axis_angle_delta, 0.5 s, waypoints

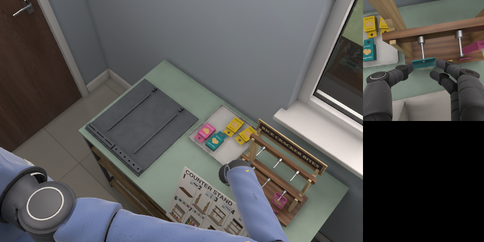R 653 -544 145, 42 -11 -90, -40 -92 -7, 44, tips 0 -35 176, 15 37 178, -15 27 176. Base. Camera 18 -694 1620, 43 31 -85, 52 -85 -4

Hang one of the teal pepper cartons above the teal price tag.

position: 1.6 -0.4 0.0; rotation: 0.85 -0.48 -0.22 0.2; gripper: 3.0; thumb: 0.0 0.8 -0.2; index: 0.0 -1.2 -0.2; middle: 0.0 0.0 0.0
base: 0.0 0.0 0.0
